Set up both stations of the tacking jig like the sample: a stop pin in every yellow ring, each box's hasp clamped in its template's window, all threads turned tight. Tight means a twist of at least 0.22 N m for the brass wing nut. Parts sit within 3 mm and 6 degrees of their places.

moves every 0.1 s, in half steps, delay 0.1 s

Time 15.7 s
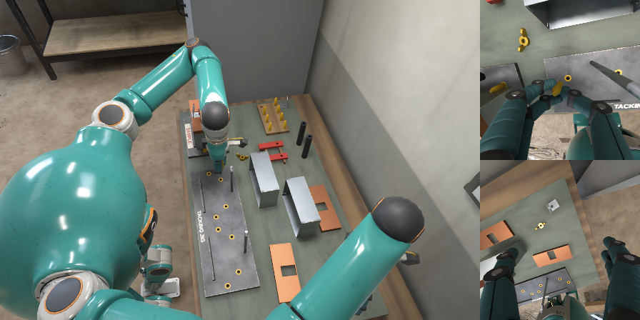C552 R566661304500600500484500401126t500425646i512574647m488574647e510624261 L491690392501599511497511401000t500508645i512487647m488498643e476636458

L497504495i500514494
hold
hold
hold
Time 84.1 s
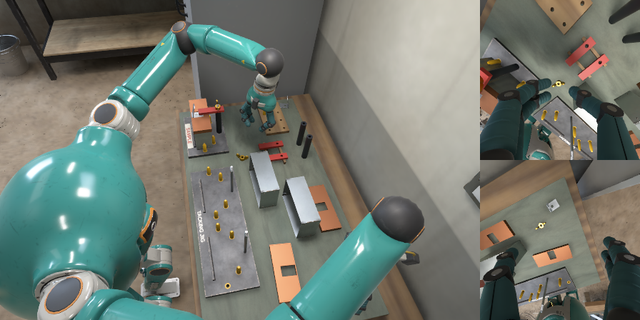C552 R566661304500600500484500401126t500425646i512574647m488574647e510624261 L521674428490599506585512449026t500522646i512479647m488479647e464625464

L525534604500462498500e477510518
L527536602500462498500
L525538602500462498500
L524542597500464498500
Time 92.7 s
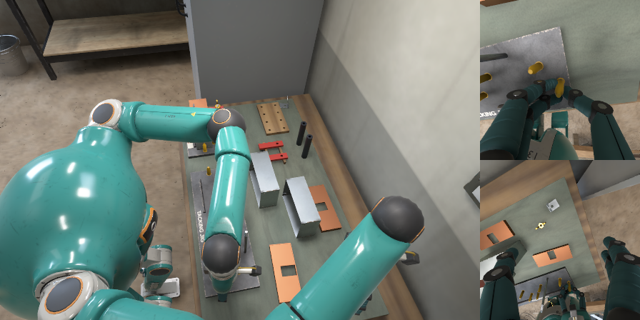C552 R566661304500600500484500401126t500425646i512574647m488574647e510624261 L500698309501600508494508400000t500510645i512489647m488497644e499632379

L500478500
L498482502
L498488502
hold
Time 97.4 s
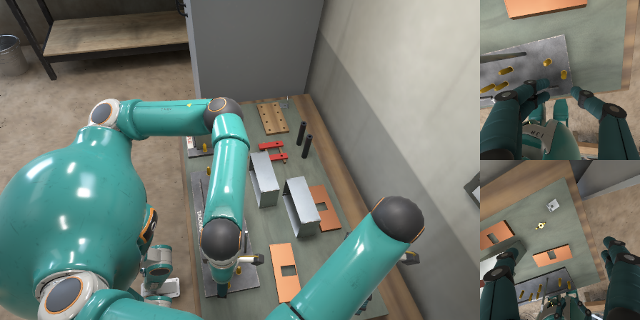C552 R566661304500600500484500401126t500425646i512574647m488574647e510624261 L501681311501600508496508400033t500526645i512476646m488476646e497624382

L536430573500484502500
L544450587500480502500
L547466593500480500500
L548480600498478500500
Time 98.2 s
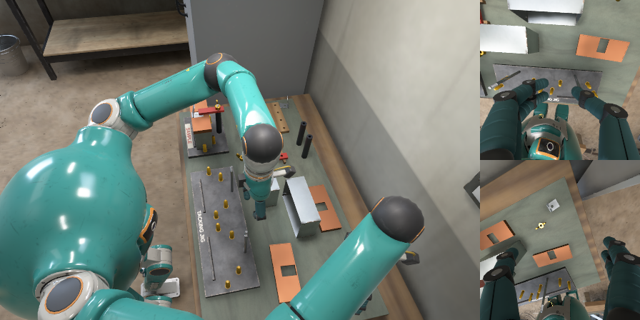C552 R566661304500600500484500401126t500425646i512574647m488574647e510624261 L518662347499600505524505403035t500526645i512475646m488475646e495617414

L550504600500478500500
L552506600500476498500
R500500502 L550508600498476498500
R495494515500498500500 L548510600498478500500
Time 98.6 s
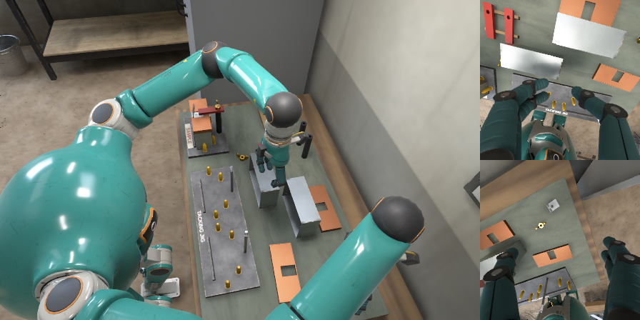C552 R566661304500600500484500401126t500425646i512574647m488574647e510624261 L531663372498600504542504410035t500526645i512475646m488475646e490620433

R492488533500494500500 L550512600500478500500
R486492558500488500500 L550512600500478498500
R480500580500486500500 L550514602498478498500
R476508595500484500500 L550516600498478500500
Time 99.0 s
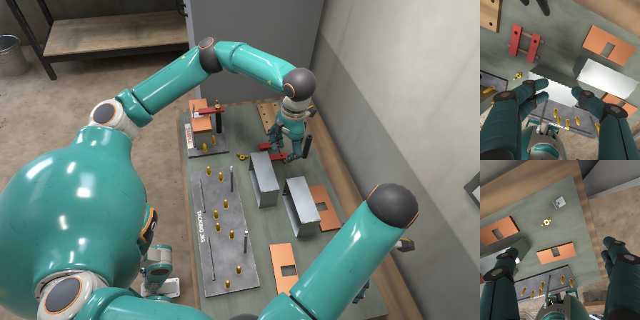C552 R564660313500600500490500400126t500425646i512574647m488574647e511623268 L541665394498600503557503418035t500526645i512475646m488475646e486624442

R475512601500482500500 L550518600500478498500
R475516601500480500500 L548520598500478498500e491508515
R477518600502480500500 L549522596498478498500
R475522601502482500500 L549524594498478498500
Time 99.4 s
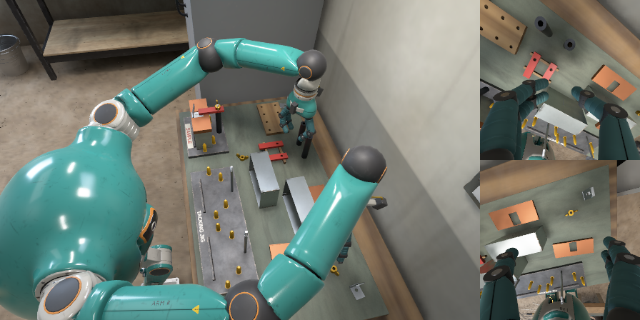C552 R558663335500600499504499400126t500425646i512574647m488574647e513624282 L552669416498600501570502428035t500526645i512475647m488475646e485627445

R475526599500482500500 L544528587500480498500
R478532592500484500500 L533528567500486498500
R481538578500486500500 L521524542500490498500
R487538551500490500500 L509516520
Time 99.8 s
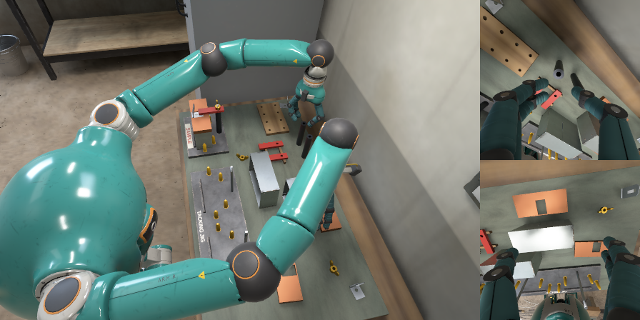C552 R554668354500600500515500401126t500425646i512574647m488574647e513626294 L559674432499600500578501437035t500526645i512475646m488475646e487630443

R494534525 L503504505
R497522508502498500500
R500508502
hold
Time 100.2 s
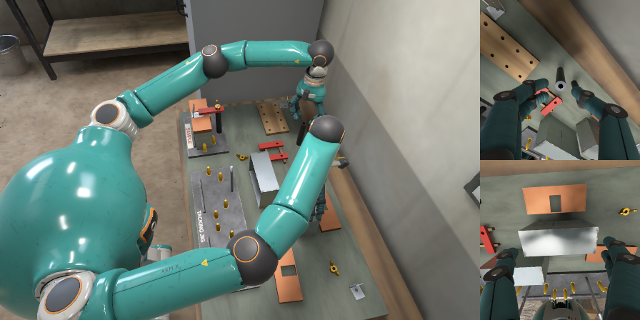C552 R552675361499600500521500402126t500425646i512574647m488574647e513630300 L560676435500600500579501439035t500526645i512475646m488475646e487631443

hold
hold
Rt500495498i500505498m500505498
Rt500486491i500515492m500515492
Rt500478485i500523486m500523486
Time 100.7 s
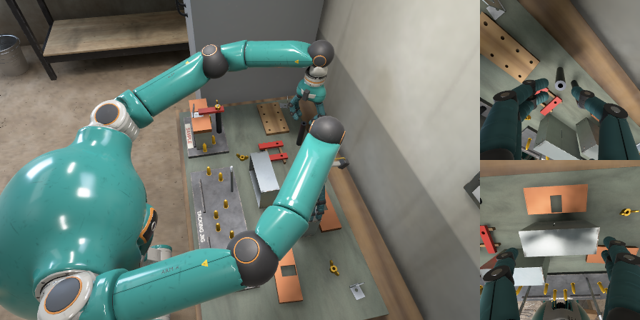C552 R552675361499600500520500402126t500424645i512575646m488575646e513630300 L560676434500600501579501439035t500526645i512475646m488475646e487631443

Rt500478483i500523485m500523485
Ri500516489m500516489
hold
hold
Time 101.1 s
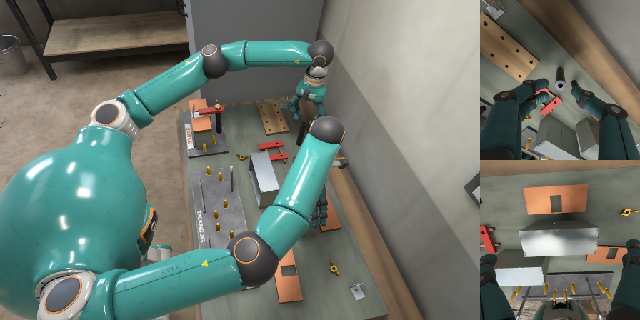C552 R552675361499600500520500402126t500399627i512602630m488602630e513630300 L560676434500600501579501439035t500526645i512475646m488475646e487631443

Ri500500499m500500499
R500504500t500504503i500494503m500494503
R500524500t500505504i500494503m500494503
R498546502500502498500t500509507i500491504m500491504
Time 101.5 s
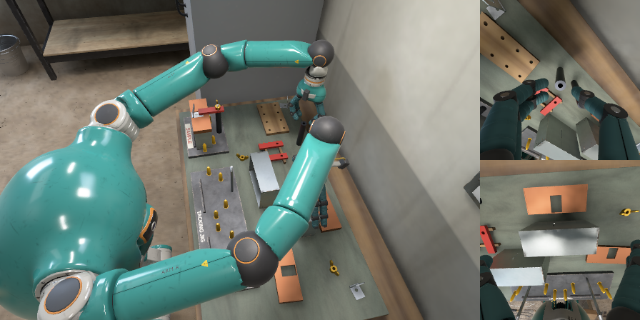C552 R552675361500600500520500402126t500399627i512600630m488600630e513630300 L560676434500600501579501439035t500526645i512475646m488475646e487631443

R498552502t500513511i500488508m500488508
R500544500500500500500t500512509i500488508m500488508
R500526500t500503502i500497502m500497502
Rt500511506i500490505m500490505
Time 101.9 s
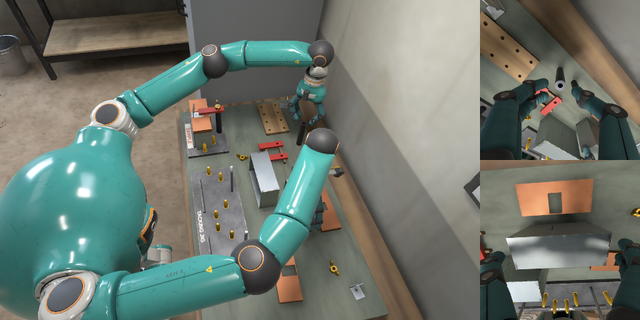C552 R552685361500600500520500402126t500411637i512588638m488588638e514635298 L560676434500600501579501439035t500526645i512475646m488475646e487631443

Rt500502501i500499501m500499501 L500500500
Rt500509505i500493504m500493504
Rt500515506i500489505m500489505
Rt500526508i500479507m500479507
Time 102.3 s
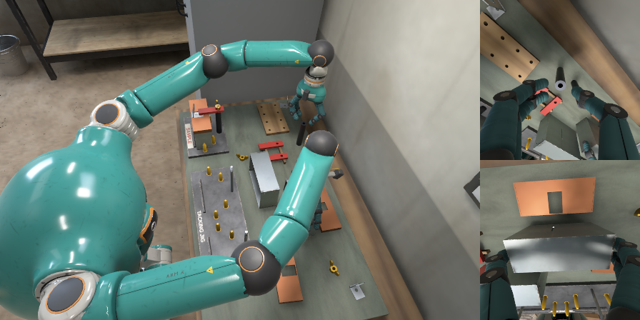C552 R552686361500600500520500402126t500417640i512583641m488583641e514636298 L560676434500600501579501439035t500526645i512475646m488475646e487631443

R500502500t500525508m500480507
R500498500t500525508i500480507m500479507
R500478500m500480507
R500450500
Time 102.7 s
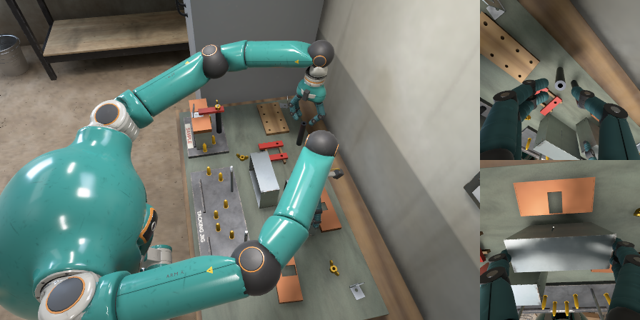C552 R552685361500600500520500402126t500420642i512579642m488580642e514636298 L560676434500600501579501439035t500526645i512475646m488475646e487631443

R498420500
R494398497
R485390491
R474390485
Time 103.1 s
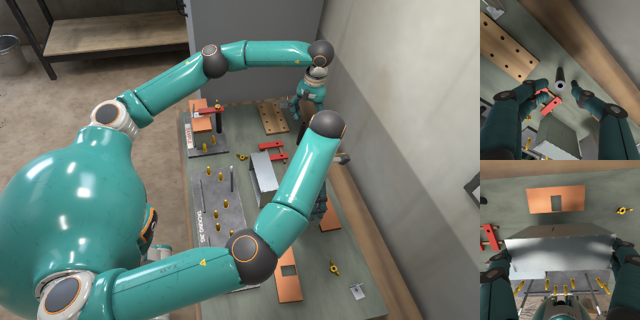C552 R551667361500600500520500402126t500420642i512580642m488580642e512628300 L560676434500600501579501439035t500526645i512475646m488475646e487631443

R456400474e477430468
R437414463e477424445
R421434452500500500500e479436423
R412454446e482456414
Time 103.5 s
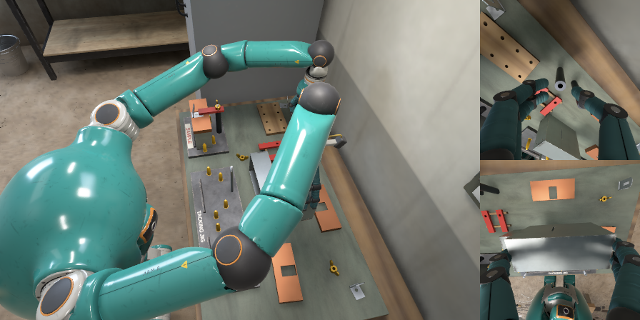C552 R540647354501600500520500402126t500420642i512580642m488580642e508613294 L560676435500600500579501439035t500526645i512475647m488475646e487631443

R406474443e484472414
R404482443e482480416
R401494440e482488418
R403506441e481494422
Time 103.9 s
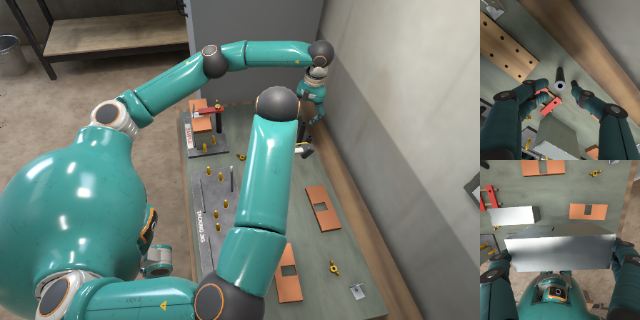C552 R520642342501600501520500402126t500420642i512580642m488580642e504606275 L560676434500600500579501439035t500526645i512475646m488475646e487631443

R410530446e482502428
R423552454
R443578466502498502500
R461596477
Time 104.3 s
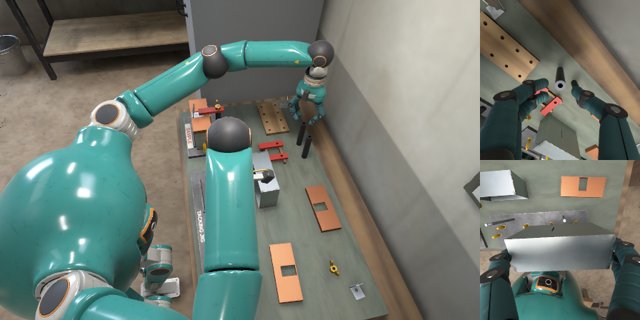C552 R501650331502600501520500402126t500420642i512580642m488580642e500606259 L560676434500600500579501439035t500526645i512475646m488475646e487631443

R480594488
R491578494
R496550499
R498524500
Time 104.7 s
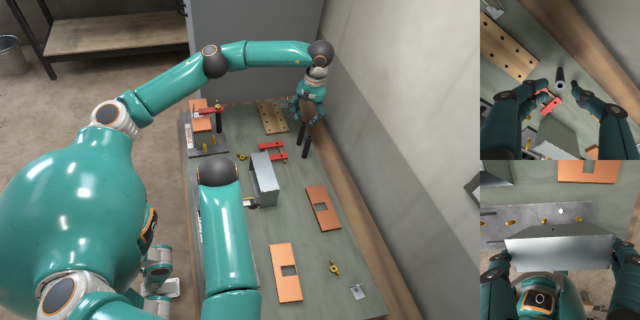C552 R497670328501600501521501402126t500420642i512580642m488580642e503615254 L560676434500600501579501439035t500526645i512475646m488475646e487631443

R500514500
R500512500
R500512500
R500510500
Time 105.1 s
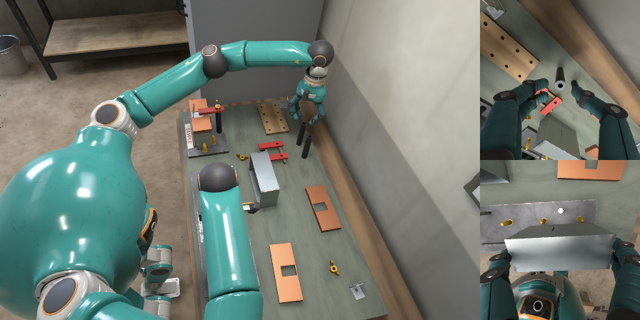C552 R497673328501600501521501402126t500420642i512580642m488580642e504616254 L560676434500600501579501439035t500526645i512475646m488475646e487631443

R500506500
hold
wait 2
R500494500
R500490500
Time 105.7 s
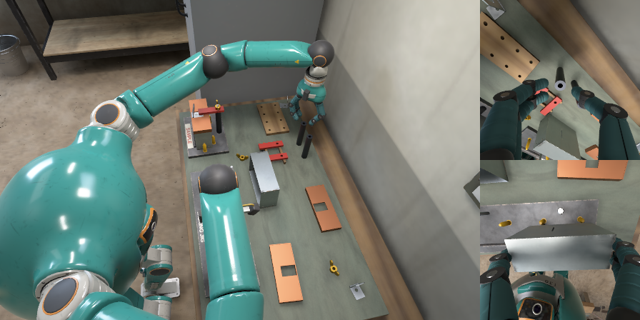C552 R497674328501600501521501402126t500420642i512580642m488580642e504617254 L560676434500600501579501439035t500526645i512475646m488475646e487631443

R500490500t500524507i500480507m500479507
hold
hold
hold
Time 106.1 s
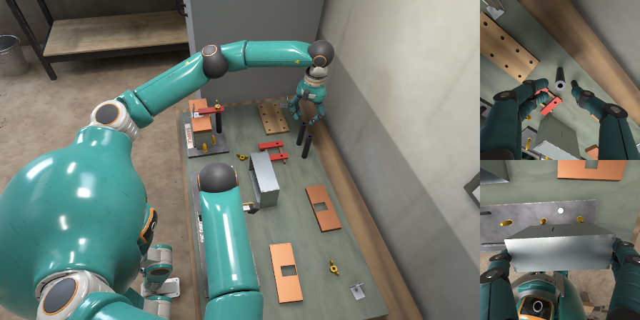C552 R497672328501600501521501402126t500420642i512579643m488580642e504616254 L560676434500600501579501439035t500526645i512475646m488475646e487631443

R498500498500502498500
R499502496
R497500495498502498500
R497500495
R498502498
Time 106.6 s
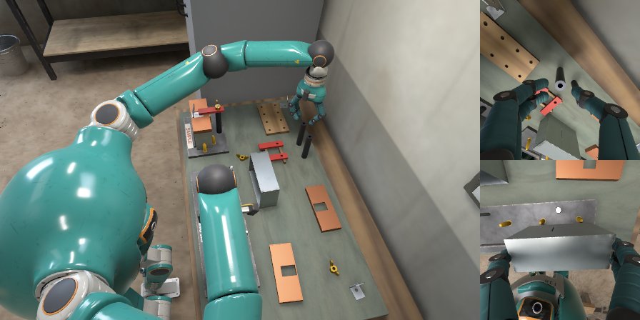C552 R497673328502600501519500402126t500420642i512579643m488580642e503616253 L560676434500600501579501439035t500526645i512475647m488475646e487631443

R500506498
R500510500
R500510500
R500510500
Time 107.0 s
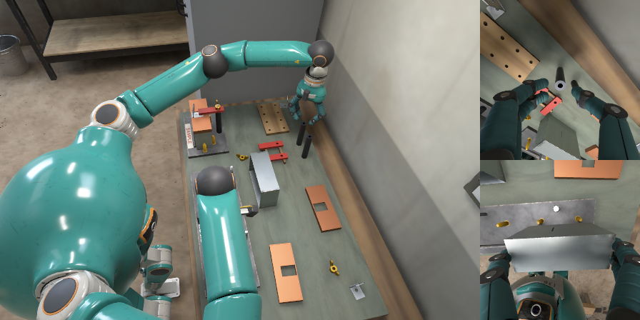C552 R497674327502600501519500402126t500420642i512579643m488579642e504617253 L560676434500600501579501439035t500526645i512475646m488475646e487631443

R500510500
R500510500
R500510500
R500510500
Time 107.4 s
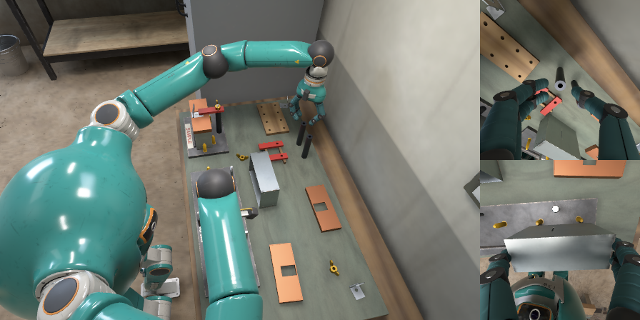C552 R497676327502600501519500402126t500420642i512579643m488579642e504618253 L560676434500600501579501439035t500526645i512475646m488475646e487631443

R500510500
R500510500
R500510500
R500510500
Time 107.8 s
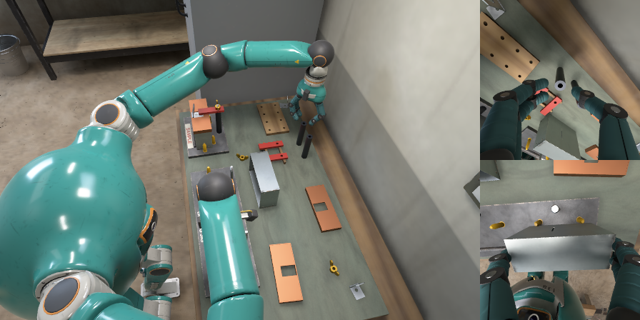C552 R497679327502600501519500402126t500420642i512579643m488579642e505619253 L560676434500600501579501439035t500526645i512475646m488475646e487631443

R500510500
R500510500
R500510500
R500510500
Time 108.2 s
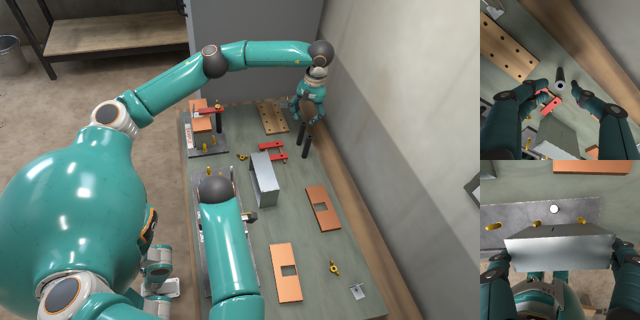C552 R497681327502600501519500402126t500420642i512579643m488579642e505620253 L560676434500600501579501439035t500526645i512475646m488475646e487631443

R498506500
hold
R500502500
hold
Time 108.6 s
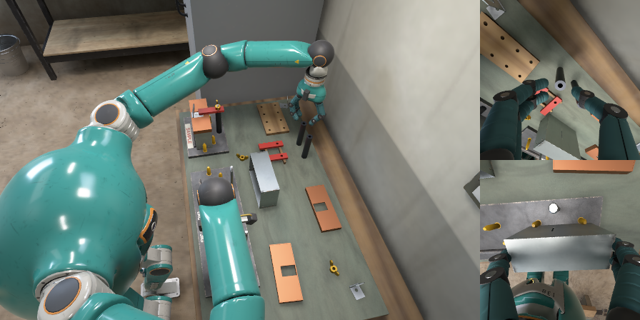C552 R497683327502600501519501402126t500420642i512579643m488580642e506621253 L560676434500600501579501439035t500526645i512475646m488475646e487631443

R500504500t500522507i500483506m500481507
Rt500510504i500492503m500492503 L502514498
Rt500499500i500501500m500501500 L504532499
Rt500499499i500502499m500502499 L504546499
Rt500498498i500503498m500503498 L502550500t500499500i500501500m500501500
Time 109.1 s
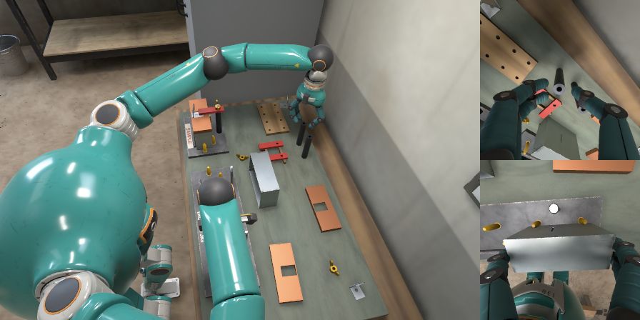C552 R497683327502600501519500402126t500417641i512581642m488582642e506621254 L561682434500600501579501439035t500526645i512475646m488475646e487634444

R500498498t500497498i500503497m500503497 L500544500t500495500i500505500m500505500
R500494498t500494496i500505496m500505496 L500536500498500500500
R500478500500502500500t500495497i500504498m500504498 L498522500t500495500i500505500m500505500
R502460500500504500500t500495497i500505498m500504498 Lt500495500i500505500m500505500
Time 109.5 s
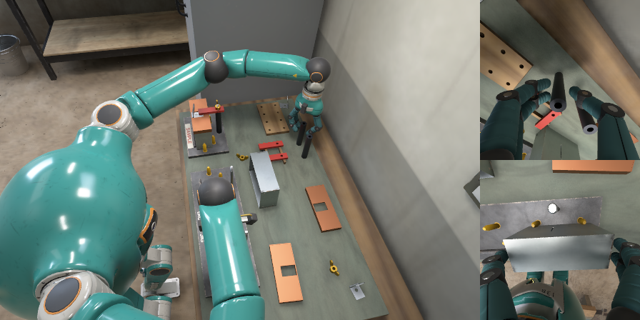C552 R497681327502600501519500402126t500412637i512586638m488586638e505620253 L561690434499600500579500439025t500522645i512479646m488479646e487637446

R511454498500524500500t500494496i500506496m500506496 Lt500496500i500505500m500505500
R523462494500548500500m500505497e485474493 Lt500496500i500505500m500505500
R532470493500568500500e485476491 Lt500496500i500505500m500505500
R538474492500582502500t500499499e487480494 Lt500496500i500505500m500505500
